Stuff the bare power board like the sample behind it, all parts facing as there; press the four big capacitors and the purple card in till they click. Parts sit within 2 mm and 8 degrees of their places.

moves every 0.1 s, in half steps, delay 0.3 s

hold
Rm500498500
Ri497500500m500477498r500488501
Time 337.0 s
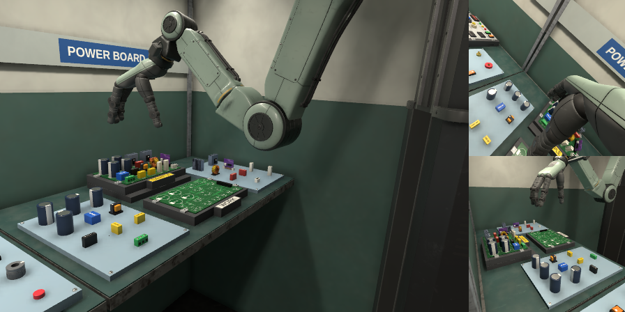C514 R434529455500600500405500530115t519487648i527625649m505626650r484626645e520522409

Ri495500500m501448482r500451492
Ri493500499m502437455r502430465
Rm502455450r503442438
Rm502482466r503474446
hold
Rm500499492
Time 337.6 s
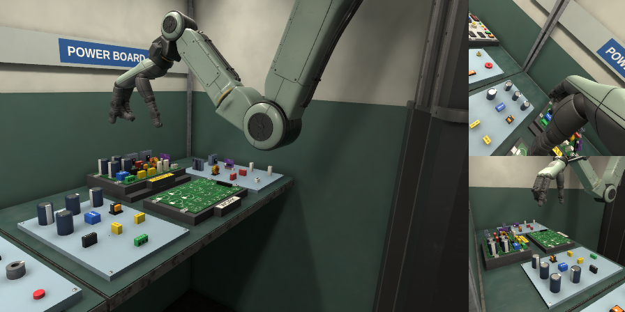C514 R434529455500600500405500530091t519487648i522623649m506571629r483574634e520522409

Ri500501500r500500498
R497500495t500503501i500497500
R491502489500502500500t500507501i500493500
R484506484500504500500t500510501i500491500
R477512477500506500500t500511500i500491500
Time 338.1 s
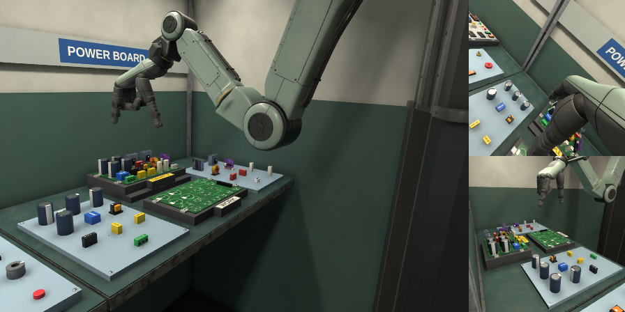C514 R434529455500600500405500530080t520487647i520621650m508553591r486548580e520522409

R472520473500506500500t500510500i500490500
R471524471500506500500t500510500i500490500
R474530472500506500500t500510500i500490500
R475532473501506502500t500511500i500490500
R476534475501506502500t500511500i500489500
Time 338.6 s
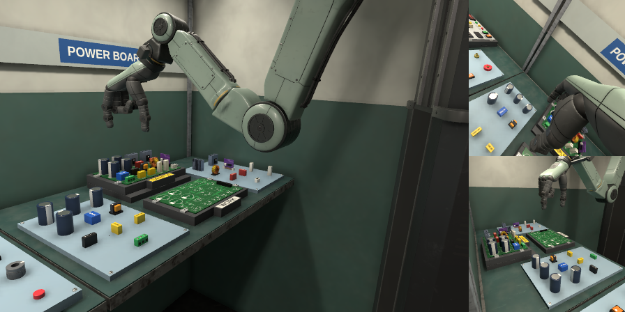C514 R429532450500600500406500534059t520501649i520607650m507552590r486548580e519522406

R477536477500506500500t500510500i500489500
R478538478500506500500t500510500i500495500
R481538479499506503500t500499500i500499500
R481540479499506503500t501513498i502484497m500500498r500501498
R482540481500506500500t499500500i500498500m501500500r500501500
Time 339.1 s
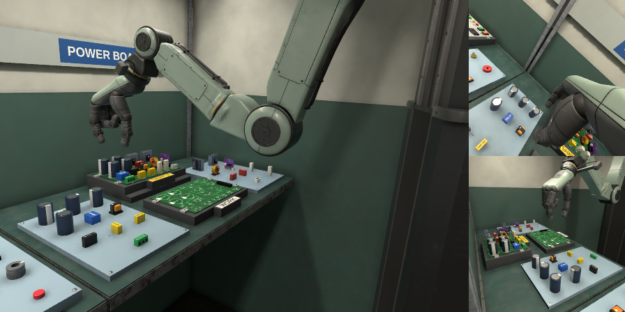C514 R422541443501600500408501540035t520517649i520590650m507552590r486548580e520523402

R483542482500506500500t500503500i499501500
R483544485501506502500m500500501r500500501
R486544486501506502500t500501500
R488544486500506500500
R488546486500506500500
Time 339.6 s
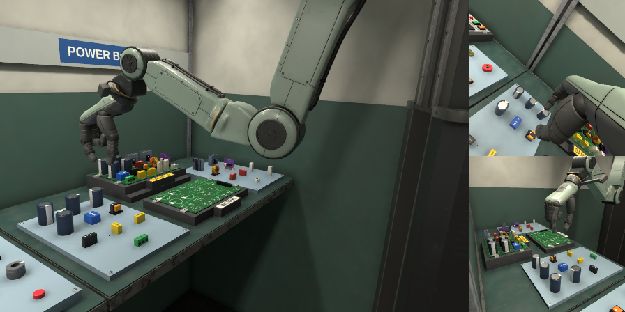C514 R417552437500600500411500545025t520524649i520584650m508552589r486549580e522524399

R489546488500506500500
R492546491500506500500
R493546493501506502500
R494544494501506502500
R498538497500506500500
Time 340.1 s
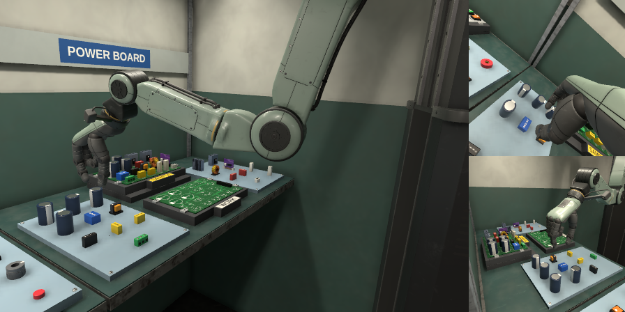C514 R413565433501600500414501550025t520525649i520586650m508552590r486549580e522524397

R499528498500506500500
R499520498
R500512500501502502500
hold
hold
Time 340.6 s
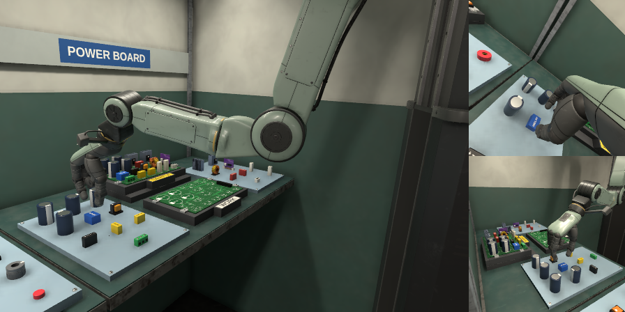C514 R412576432501600500417501555025t520525649i520586650m508552590r486549580e522524396

R499502498
R503512493498502501500
R508522490
R506528494500502500500
R502528496t500502500
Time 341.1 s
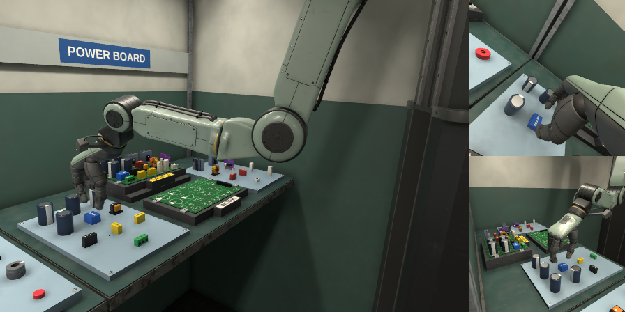C514 R412578432500600501417500556025t520525649i520586650m508552590r486549580e523524396

R500524500t500505500i500496500
R500520500
R500510500t500504500
R500502500t499504500i500496500
hold
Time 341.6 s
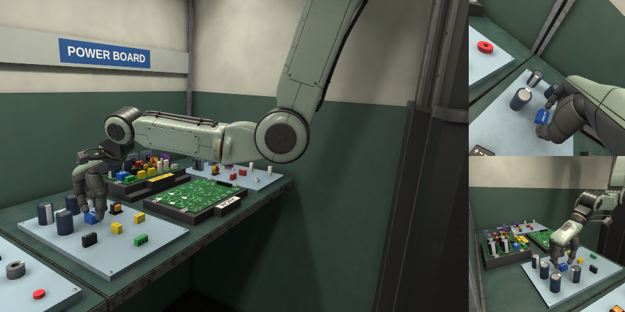C514 R413585431500600500418500557022t520527649i520585650m508552590r486549580e524525395

Rt500504500i501496500
Rt500502500i500498500
Rt501509498i501491498m500500497r500500497
Rt502516495i502484495m500500496
R500490500t502518495i503482495m500500496r500500496e498490501
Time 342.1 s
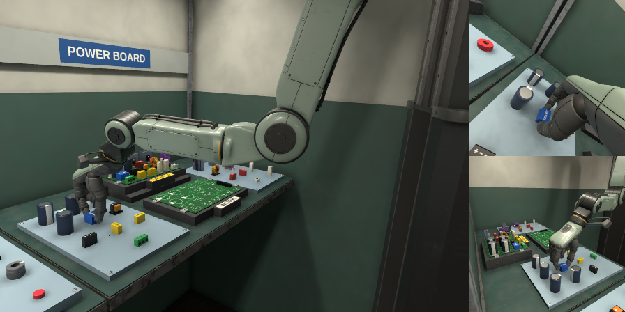C514 R413586431500600500418500557015t519532649i520581650m508552589r486549580e524524395

R500474500t502518495i503482495m500500496r500500497e498472501
R500460500m500500496r500500497e498460501
R500458500m500500496r500500497e500458500
R500464500m500500496r500501497e500462500
R500478500m500500496r500501497e500476500
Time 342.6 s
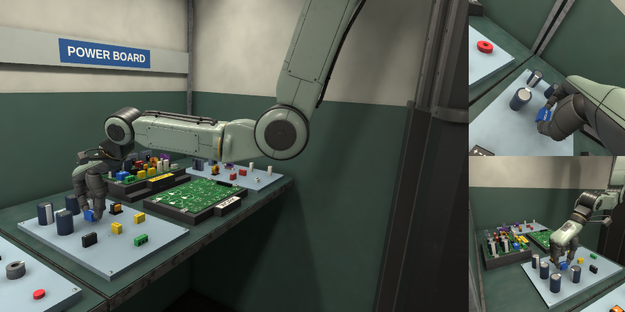C514 R413583431500600500418500557013t520534648i521579650m508552585r486549575e524522395

hold
Rm500501497r500501497
hold
hold
R502492499m500501499r500501498
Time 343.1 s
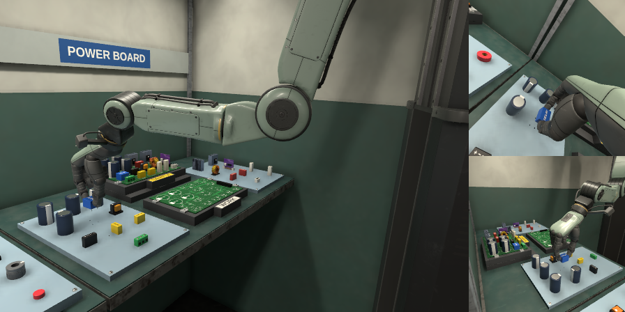C514 R413576431500600500418500557013t520534648i521579650m508552578r486550571e524514395

R503484501500502500500
R513478506500516500500
R528476510500530500500
R543482514500536500500
R551488519500536500500
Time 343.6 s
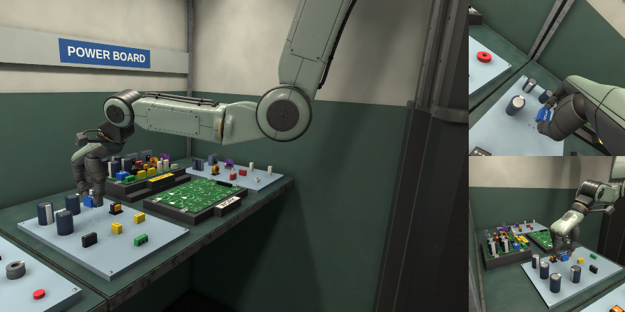C514 R413574431500600500418500558014t520534648i521579650m508554576r486552567e524514395

R556494518502536499500
R557496520501538497500
R555498521499538498500
R555500521502536499500
R557502520502536499500
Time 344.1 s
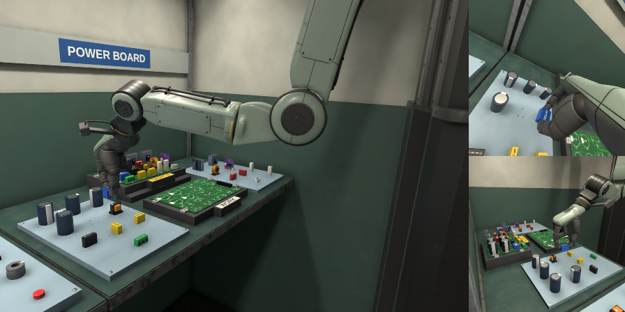C514 R425570435499600500441499581014t520534648i521579650m508554576r486552567e531515393

R556502518502538499500
R555504521501538497500
R555506521501536497500
R555506521502536499500
R554508519500536500500
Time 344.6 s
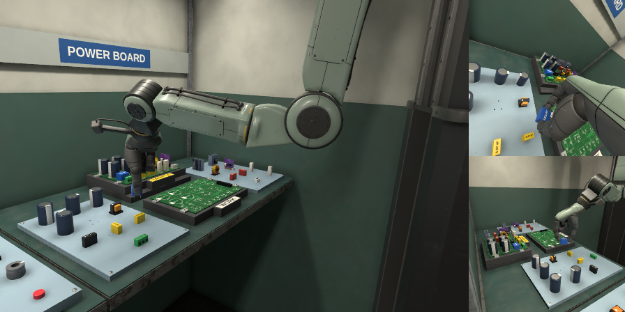C514 R441570440499600501473499596014t520534648i521579650m508554576r486552567e537516392

R556510518499538498500
R556512518501538497500
R554514519502536499500
R551516519502536499500
R544518516501536497500
